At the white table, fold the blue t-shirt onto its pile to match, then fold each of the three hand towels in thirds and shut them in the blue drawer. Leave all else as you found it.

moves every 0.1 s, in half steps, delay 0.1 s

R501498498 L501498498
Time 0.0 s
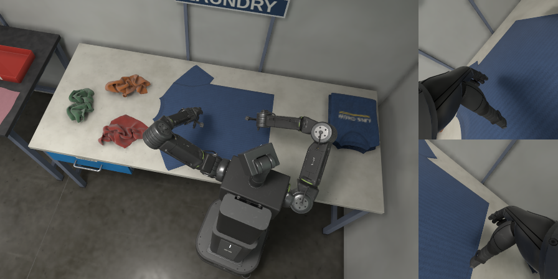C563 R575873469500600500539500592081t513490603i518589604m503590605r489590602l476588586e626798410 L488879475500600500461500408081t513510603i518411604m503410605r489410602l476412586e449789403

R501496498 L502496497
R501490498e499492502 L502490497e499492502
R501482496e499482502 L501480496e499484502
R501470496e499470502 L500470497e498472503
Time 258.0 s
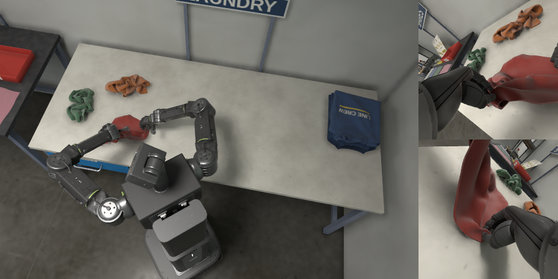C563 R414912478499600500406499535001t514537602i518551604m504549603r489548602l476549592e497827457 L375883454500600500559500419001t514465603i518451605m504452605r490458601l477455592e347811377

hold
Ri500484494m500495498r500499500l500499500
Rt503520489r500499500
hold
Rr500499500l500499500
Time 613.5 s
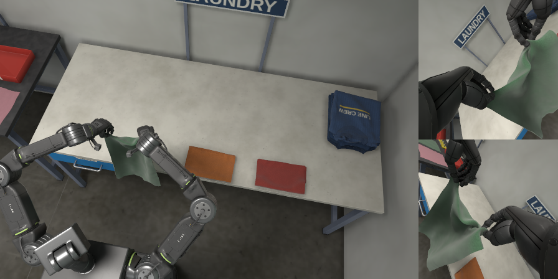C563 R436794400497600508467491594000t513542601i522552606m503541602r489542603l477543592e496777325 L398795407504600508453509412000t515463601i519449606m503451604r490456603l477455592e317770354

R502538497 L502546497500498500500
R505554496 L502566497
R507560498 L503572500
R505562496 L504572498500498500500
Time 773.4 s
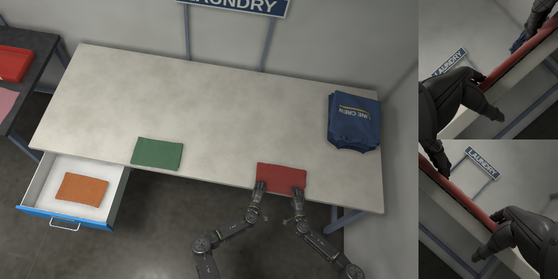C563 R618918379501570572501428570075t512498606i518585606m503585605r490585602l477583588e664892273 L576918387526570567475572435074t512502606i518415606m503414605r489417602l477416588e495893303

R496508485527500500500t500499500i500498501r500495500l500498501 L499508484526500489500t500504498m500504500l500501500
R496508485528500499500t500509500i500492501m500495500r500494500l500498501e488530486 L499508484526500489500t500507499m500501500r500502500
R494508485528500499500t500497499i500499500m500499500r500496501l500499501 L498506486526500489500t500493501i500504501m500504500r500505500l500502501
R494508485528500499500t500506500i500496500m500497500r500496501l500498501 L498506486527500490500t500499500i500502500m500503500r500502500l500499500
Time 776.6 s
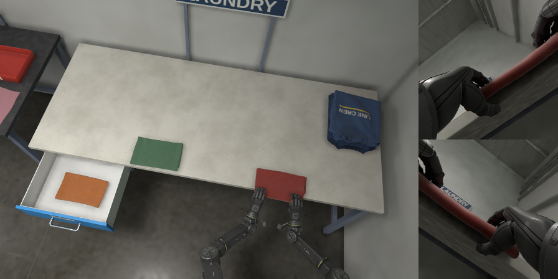C563 R616917376502518598500402518042t513513605i517567605m503568605r489568602l476568591e653903271 L577917383535518592494598483043t513487605i517432605m503432605r489434602l477430593e505905297

R498486493t500504500i500495500m500495500l500495500 L499486494t500496500i500505500m500505500r500505500l500504499
R499486494t500504500i500496500m500495500r500495500 L498486496i500505500m500505500l500508499
R499488494t501512498i500494499m500497499r500494500l500496500 L498488496t500496500i500505500m500505500r500505500
R499488494t502524493i500488497m500494498r500494500l500496500 L498488496t500496500i500505500m500505500r500504500l500507499
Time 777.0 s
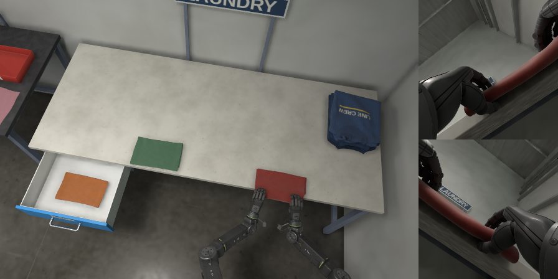C563 R615914375502518598500402518028t513520604i517560605m503561605r489561602l476562591e655903270 L577915382535518592494598484031t513482604i517439605m503438605r489439602l477436592e503905296

R499490494t503531488i500483495m500491497r500494500l500495500 L501490496t500496500i500506500m500505500r500505500
R501490496i500486496m500491498r500495500l501495500 L499490494t500496500m500505500l500505500
R499490494t501515493i500488497m500493499r500495500l501495500 L499490494t500496500i500505500m500505500r500505500l500505500
R499490494t501515493i499487496m501494499r500495500l500496500 L498490493t500496500m500504500l500505500
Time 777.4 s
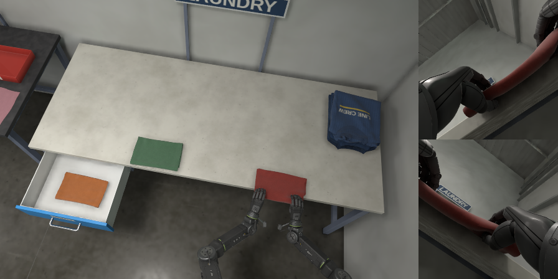C563 R616913375502518598500402518005t514536600i518553604m503555603r489556602l477557592e655903270 L577913382535518592494598484021t513478605i517444606m503444605r489444602l477441592e502905296

Rt502517492i499485496m501493499r500495500l500496500 Lt500496500i500506500m500505500r500506500l500505500
R499496494i499485495m500493498l500497500 L499496494t500496500i500506500m500505500r500506500l500504500
Rt502518491i500484495m500492498r500496499l500497500 Lt500495500i500506500m500505500r500506500l500504500
Rt502520490i500483494r501495499l500497500 L498498496t500495500i500507500m500506500r500506500l500504500
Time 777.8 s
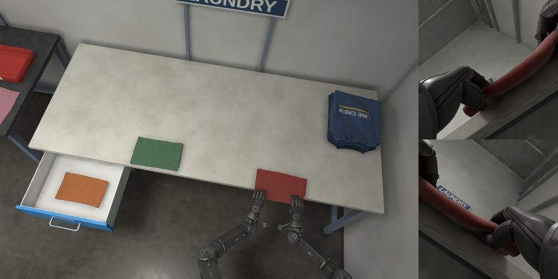C563 R615912374502518598500402518004t514536601i517553605m503552604r489552603l477552592e656903269 L577912381535518592494598484011t513474605i517450606m503449606r489451603l477447592e501905296

R500498497m500492497l500497500 Lt500494500i500508500m500506500r500506499l500504500
Rt502521489i499483493 Lt500493499i500510498m500506499r500507499l500504500
R500498497i499482493m500492497r500496499l500498500 Lt500496499i500509497m500507499r500507499l500505500
Li500505499m500508499l500505500
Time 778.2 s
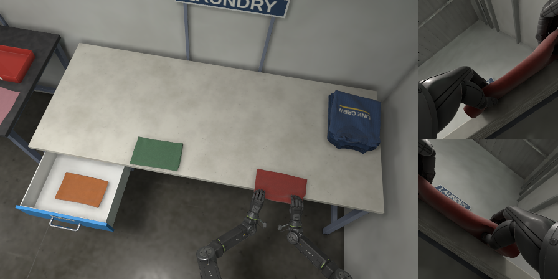C563 R615912374502518598500402518004t515536601i518552605m503551604r490550603l477549592e656903269 L577912381535517592494598484007t513474606i518454607m503454607r489457603l477452592e501905296

Rm501492497 Lm500508499l500505500
Rt502522489m501491497r500496499l500499500 Lt501481495i499510497m501505497l500505500
Ri498482493 Lt502469488i498516493m501507494
Rt502522488i498481493r500496499l501498500 Lt504460481i497521490m501510493
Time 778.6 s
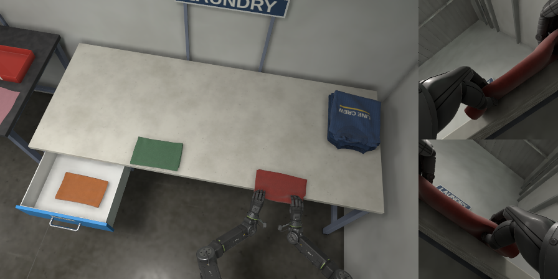C563 R615912374502518598500402518003t515536602i517553605m503551605r489549603l476548592e656903269 L577912381535517592494598484005t513473606i518455606m503456607r488459603l477459592e501905296

Rt502523488m500491496r501495499 Lr502506497
hold
Ri501480492 L500500500i498523489
R500490500494500501500t503524487m501491496r501493497l500499500 L502492501494500501500m504512494
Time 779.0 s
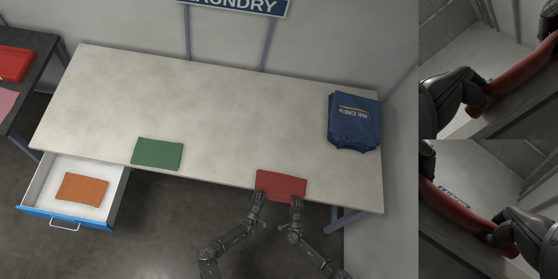C563 R615912374502518598500402518003t514536602i515552606m503550605r489548603l477547592e656903269 L577912381535517592494598484003t513471606i518454606m501456606r489459603l477460592e501905296

R500474503483500502500 L500476503484500505500
R502460507472500501500l500499500 L501462506473500510500
R502450507466500502500m501491496e538470499 L501450506468500513500t505463481e466476509
R501448506464498501500 L501448506468502513500e469470514
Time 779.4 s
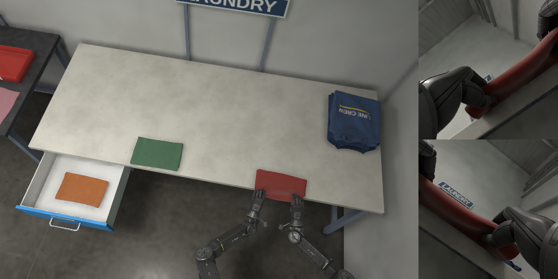C563 R616909375502527596501404527003t513535602i513552605m503550605r490545602l477546592e659902268 L577909382534527590491596475003t513471606i518454606m501457606r489461602l477460592e499904296

R501450506466498502500 L504448505469502512500e476464519
R501452506467498500500 L502452507469502512500
R500452507469500502500 L502452507472500511500
R500454507470500500500t503525486l500499500 L502454507470500513500
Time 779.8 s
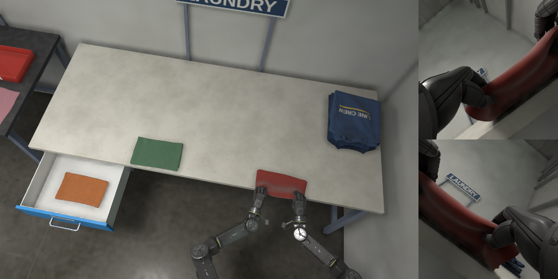C563 R616901376502546589501411546003t513535603i513551605m503549605r490544601l477546592e665894270 L577901384532546583484589456003t513471606i518454606m501457606r489462602l477460592e494898300

R500454507467500500500m500491496 L502454507472500511500
R501456508467500500500 L502454507470500513500
R501454508467500500500i503480492m501491496 L502454507470502513500
R501456508469500502500 L504456508469502512500
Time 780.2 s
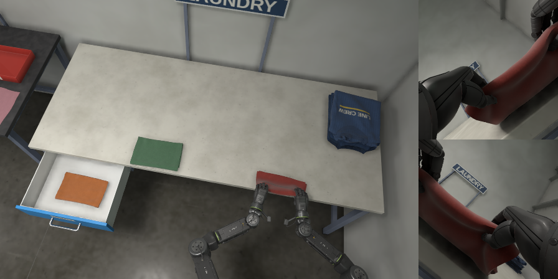C563 R616896377502559580501420559003t513535603i514551605m502549605r490543601l477545592e667888272 L577896385529559576479581445003t513472606i518455606m501457606r489462602l477460592e492891303

R501454508469498502500 L503456510469500512500
R500456510469498502500t501527486m500491496 L502456511470500510500
R502456511467500500500 L502456511470500513500
R502456511467500500500e496430529 L503456510470500513500e514428528
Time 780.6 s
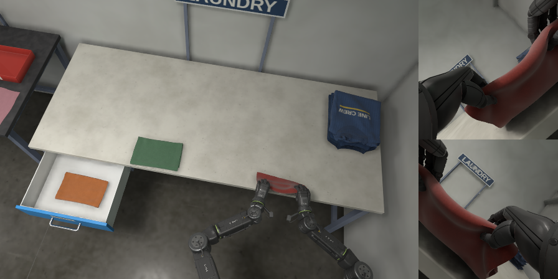C563 R616889379501572569501431572003t516534603i521550606m504549605r490543601l477545592e668879276 L578889386525572565474569432003t513472606i518455606m501458606r489462601l477460592e493881308

R502456511467500500500t501527485l500499500e490432530 L503454512470500513500
R502454511470500500500e487434528 L503454512470500510500
R502456511470500500500t501528485e481438528 L503454512470500510500i498523489
R501462508474500501500 L502462507476500509500
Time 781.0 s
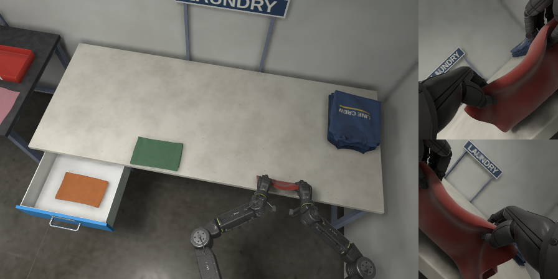C563 R617883381501583555502445583003t516534603i521550606m503548605r490543601l477544592e667868280 L578883388520583552470555422003t513472606i518455606m501458606r489462601l477460592e495871312

R499474504
Rm501491496 L500486500492500504500t504462480
R498492499497500500500 L501494498
R500496497i495481492
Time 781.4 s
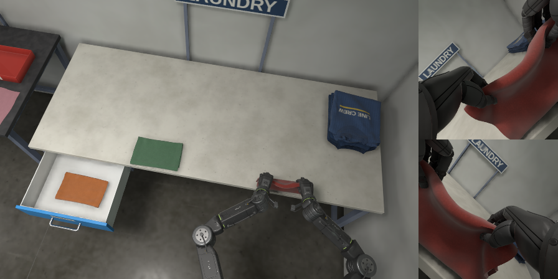C563 R617880382501588547502453588003t516534604i521549606m504548605r490543601l477544592e665862283 L578880389517588544469547418003t513472606i518455606m501458606r490462601l477460592e497864314

hold
hold
Rt500529484m500490496l500499500
hold
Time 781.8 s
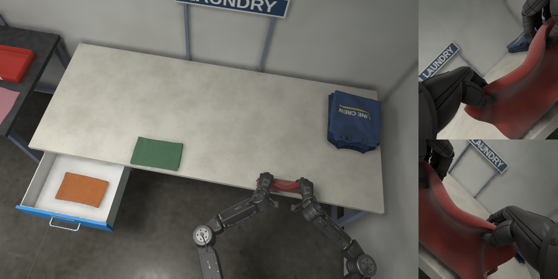C563 R617879382501588547502453588003t517533604i523548606m504548605r490544601l477544592e665862283 L578879389517588544469547417003t513472606i518455606m501458606r490462601l477460592e498864314

hold
R500500497 L501500496
hold
hold
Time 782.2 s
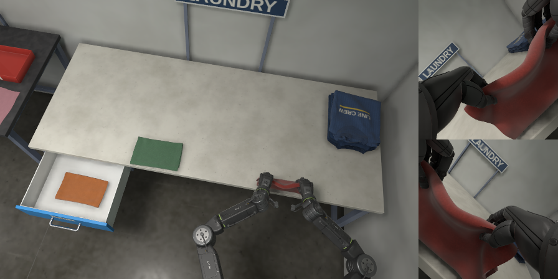C563 R617880382501588547502453588002t517533604i523548606m505548606r490544601l477543592e665862283 L579880389517588544469547418003t513472606i518455606m501458606r490462601l477460592e498864314

Rt500530484
hold
hold
hold
